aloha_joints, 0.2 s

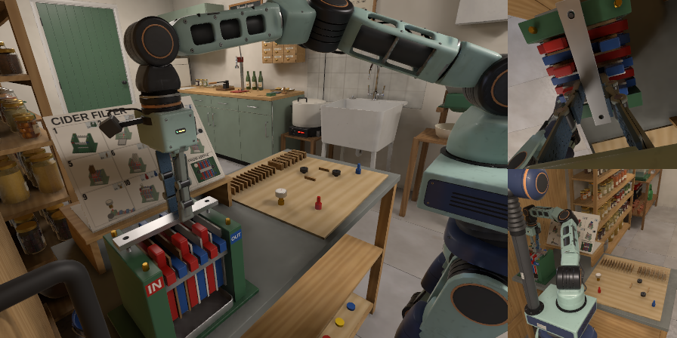R joints -24 67 67 63 -59 82 -10, 418 501 232, 0 0 -100, 100 -2 0, 29. Torso joints 445. Base. Camera -2 723 486, 65 -66 -38, -72 -69 -4
[-0.416, 1.174, 1.163, 1.093, -1.024, 1.428, -0.168, 0.21, 0.445, 0.000, 0.000, 0.000]

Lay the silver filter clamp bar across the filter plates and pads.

[-0.414, 1.178, 1.158, 1.100, -1.027, 1.416, -0.164, 0.00, 0.445, 0.000, 0.000, 0.000]
